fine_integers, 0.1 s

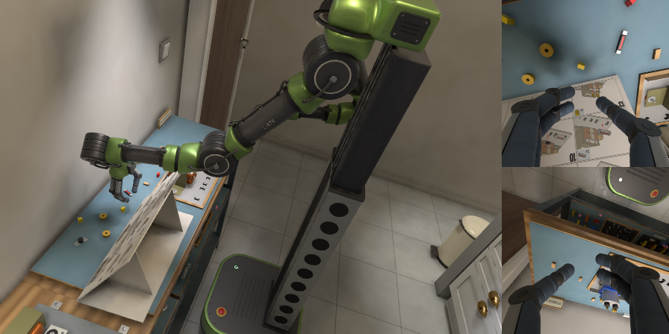R 289 -261 143, 34 0 -94, -38 91 -14, 29, tips 0 -24 145, 12 22 146, -12 22 147. L 560 254 121, -18 -2 -98, -28 -96 7, 29, tips 0 23 146, 12 -22 147, -12 -22 147. Base. Camera 135 1051 1021, 6 -78 -62, -95 -23 21
28883,-26124,14274,-5770,27396,-1070,2863,0,-2354,14514,1151,2217,14650,-1152,2220,14650,55972,25405,12062,30529,-4507,-2724,2852,0,2331,14558,1152,-2240,14669,-1152,-2222,14668,0,0,0

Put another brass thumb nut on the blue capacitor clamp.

28906,-26137,14263,-5769,27402,-1075,2894,0,-2355,14495,1151,2276,14726,-1151,2279,14727,57185,33640,10562,31030,-3336,-1176,2863,0,2357,14565,1152,-2234,14674,-1151,-2157,14674,-5,2,0
